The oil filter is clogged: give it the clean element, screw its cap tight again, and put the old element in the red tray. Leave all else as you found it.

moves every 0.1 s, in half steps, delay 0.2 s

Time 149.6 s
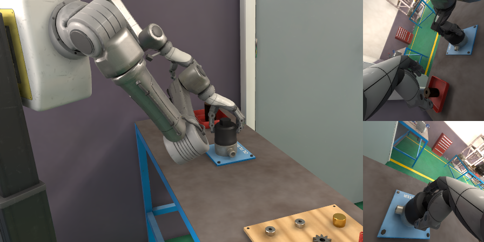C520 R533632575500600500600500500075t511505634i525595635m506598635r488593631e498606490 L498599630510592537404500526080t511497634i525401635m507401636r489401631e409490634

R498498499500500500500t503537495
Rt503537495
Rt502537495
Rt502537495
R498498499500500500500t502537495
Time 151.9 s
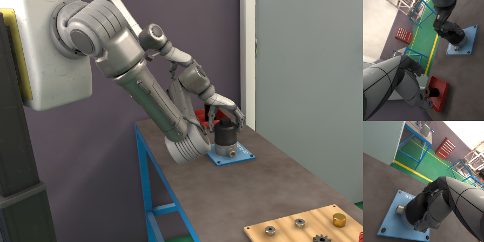C520 R533631576500600500598500519089t510498634i525602636m507605636r488601631e501605485 L498599631510593537404500526080t511497634i525401635m507401636r489401631e409490634

R494500492500390500500t500501500m500498500
R494498492501386502500t500501500e588430413
R496496493501384502500t500501500e597410432
R498496493501386502500t500501500
R498496493501388502500
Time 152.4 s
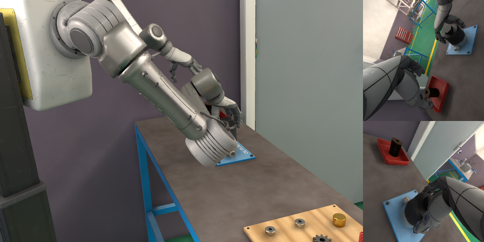C520 R531632575501600499549500587090t510498634i525604636m507604635r488604631e521590464 L499599631510592537404500526080t511497634i525401635m507401636r489401631e409490634

R500496492501390502500
R502496492501392502500e564396546
R504494495499392504500e540426570
R503492497499390504500
R501492498499388504500
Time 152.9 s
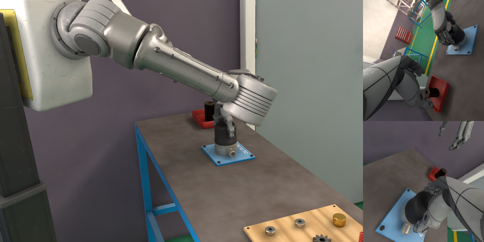C520 R532632573502600500451501587089t510498634i525604636m507604635r488604631e540564468 L499599631510592537403500526080t511497634i525401635m507401636r489401631e409490634

R500492500499384502500
R500494500499384502500
R502496501498384501500
R502496501496386499500
R501494502496398499500e467480605
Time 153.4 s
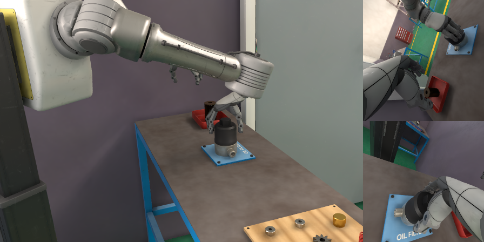C520 R533632572500600502400500492089t510498634i525604636m507604635r488604631e538559496 L499599631510592537403500526080t511497634i525401635m507401636r489401631e409490634

R499494502496420499500
R500496500496448499500
R499498498498476499500
hold
hold
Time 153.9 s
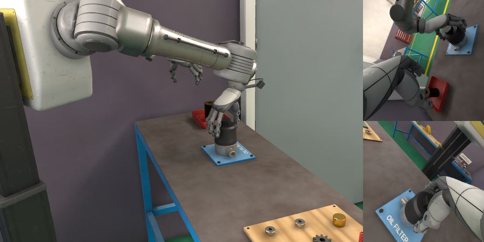C520 R534632573500600500423500436089t510498634i525604636m507604635r488604631e533556511 L498599631510592537404500526080t511497634i525401635m507401636r489401631e409490634

Rt500502500i500499500m500499500r500498500
Rt501506500i500496500m500495500r500495500
Rt501509500i500493500m500492500r500491500
Rt502510500i500490500m500490500r500490500
Rt500500501i500490500m500501500r500489500
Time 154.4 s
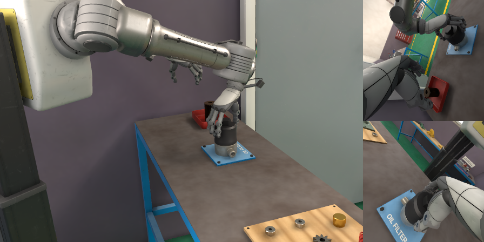C520 R534632573500600500423500436080t511504634i525599636m507600636r488599631e533556511 L499599631510592537403500526080t511497634i525401635m507401636r489401631e409490634

Rt500508500i500498500m500498499r500499500
Rt502527498i499490500m500493499r501500500
Rt503543493i498481499m500488499
R499496498500504500500t504546491i498476499m500487499r500494500
R497496497501524498500t504546491i498474498m500484499
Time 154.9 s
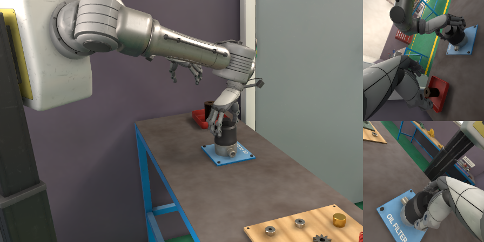C520 R534632573500600500423500436075t511506634i525597635m507599635r489595631e533556511 L499599631510592537403500526080t511497634i525401635m507401636r489401631e409490634

R495498494501548498500t504545491r500493500
R493498494500578500500t504545491
R493498496502600501500t504546490e525512422
R492498498502612501500t504546490e527512401
R490498497502614501500t504546490e521516392
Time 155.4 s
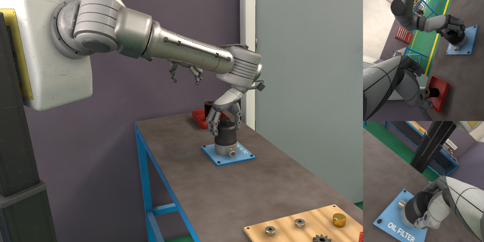C520 R533632572501600500400501493075t511507634i525597635m507599635r488593631e537558499 L499599631510592537404500526080t511497634i525401635m507401636r489401631e409490634

R490498499502616501500t503546490e513518389
R491500502502614501500t503546490e506514393
R493500504502612499500t503546490e498516406
R490500505502610499500t503546490e478550419
R492500506502608499500t503546490e454584435
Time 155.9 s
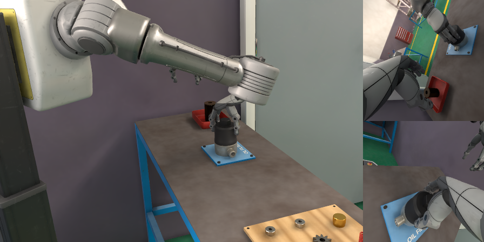C520 R532632572501600499436501577075t511507634i526597635m507599635r488593631e541562471 L499599630510592537404500526080t511497634i525401635m507401636r489401631e409490634

R493498508502608499500t503546490r501494500e438602457
R493498508502610499500t503546490e423612486
R495498509502612499500t503546490
R499498510501614498500t504547490
R501498511501614498500t504547490
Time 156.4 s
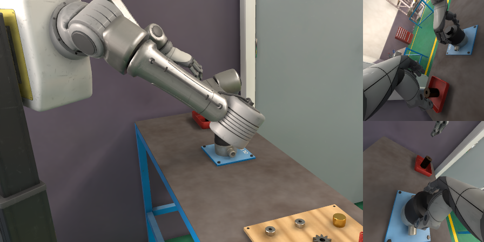C520 R532632574499600500539500592075t511506634i525596635m507598635r489592632e524587461 L499599630510592537404500526080t511497634i525401635m507401636r489401631e409490634

R502498509501606498500t504547490i498476498
R502498507499594498500t504547490m499487498
R502498507499576498500t504547490e448528579
R500498506499560498500t504548491
R501498504501546498500t504548491m500488499r500496499
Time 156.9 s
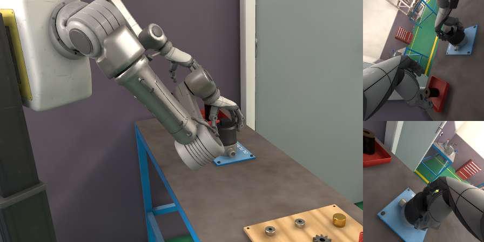C520 R532632575500600500595500532075t511505634i526595636m507597635r489592632e504604479 L498599631510592537404500526080t511497634i525401635m507401636r489401631e409490634

R501498504501538498500t504548490
R501498504500530500500t504548490
R501498504500526500500t504549490i496478498m499487499r501497500
R502496501498522499500t504548490r501494500
R502496499499518498500t504547490
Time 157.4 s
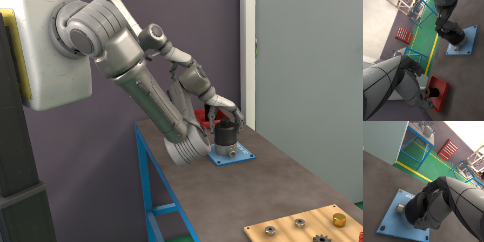C520 R532632575500600500600500508073t511506634i527593636m507598635r488593631e498606488 L498599631510592537403500526080t511497634i525401635m507401636r489401631e409490634

R501498498501514498500t504547490
Rt504547490
Rt504547490i495480498
Rt505547490r500493500
Rt504541493i496483499m499488499r500494500
R501494496500504500500t501517500i498493500m499495500r500497500
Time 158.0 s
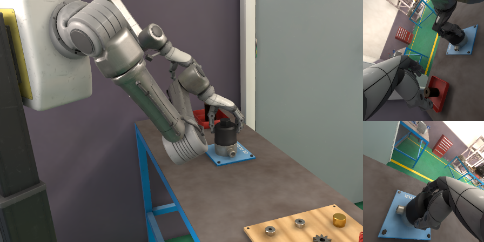C520 R533632576500600500600500502073t511506634i528592636m508598635r489594631e497606490 L498599631510592537403500526080t511497634i525401635m507401636r489401631e409490634

R501492496500502500500t500499500i500501500m499500500r501500500e510494503
R501492496501502498500m500501500r500501500
Ri500501500
Rt500501500i500501500m501502500r500502500
Rt500500499i500502500m500503500r500503500
R500488500500496500500t499496500i499506500m500506500r500506500
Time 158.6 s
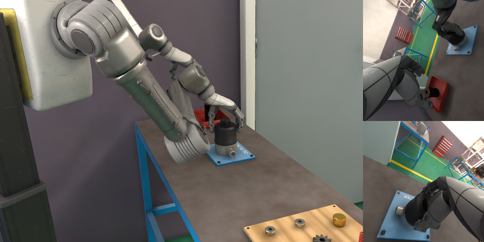C520 R533631575501600500600499502078t511502633i528594636m508599636r489595631e498605490 L498599631510592537404500526080t511497634i525401635m507401636r489401631e409490634

R498472499500490500500t499493500i498509500m499508500r500509500
R499448498499480502500t499492500i498510500m499510500r500510500
R497428497499472502500t499494500i498510500m499508500r500510500
R499420489501466498500i499505500r500505500
R502424480504464493500t500500501e545478465
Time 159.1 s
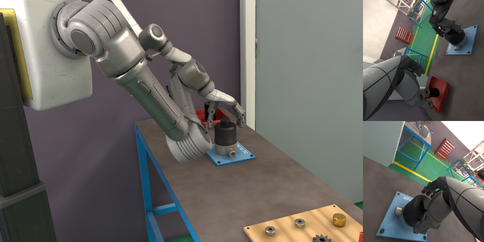C520 R533624575500600500599499512097t509494633i526606636m507610636r489607632e502603489 L499599631510593537404500526080t511497634i525401635m507401636r489401631e409490634

R506438464508466488500r500499500
R513452450509468484500t500501500m500499500
R515460442512470481500m500498500
R513464441514472481500m500497500
R512466443512472481500m500497500
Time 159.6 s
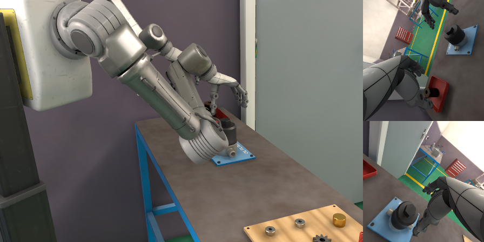C520 R535607567510599507590488542101t509494634i525609636m507612636r489610632e511599471 L499599631510593537404500526080t511497634i525401635m507401636r489401631e409490634

R514468446511472482500
R510474457508480486500
R506482471507488490500
R501492488504494495500
R499496498
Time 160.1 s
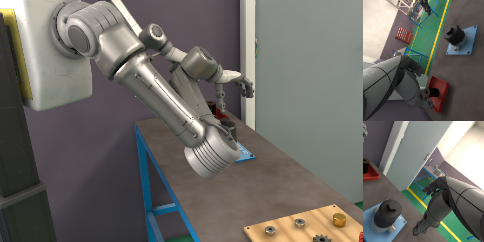C520 R539599554523595521574469559099t509493634i525609636m507609636r489609632e513595448 L499599630510592537404500526080t511497634i525401635m507401636r489401631e409490634

R498498499
hold
hold
hold
hold
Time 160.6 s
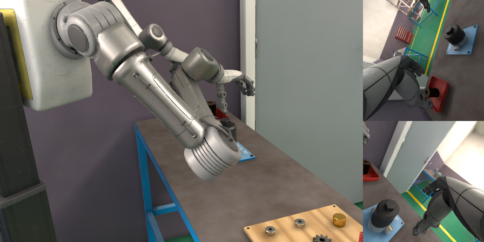C520 R540599554523595521574468560099t509493634i525609636m507609636r489609632e513594447 L499599631510592537404500526080t511497634i525401635m507401636r489401631e409490634

hold
hold
hold
hold
hold
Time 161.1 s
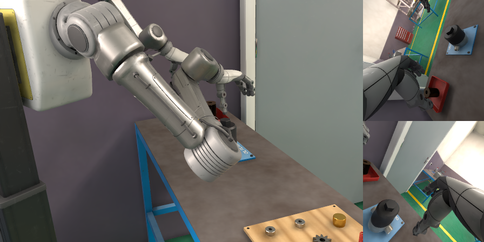C520 R539599554523595521574468560099t509493634i525609636m507609636r489609632e513594447 L499599631510592537404500526080t511497634i525401635m507401636r489401631e409490634

hold
hold
hold
hold
hold
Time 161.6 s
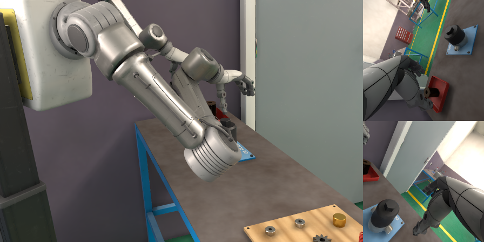C520 R539599554523595521574468560099t509493634i525609636m507609636r489609632e513594447 L499599631510592537404500526080t511497634i525401635m507401636r489401631e409490634

done
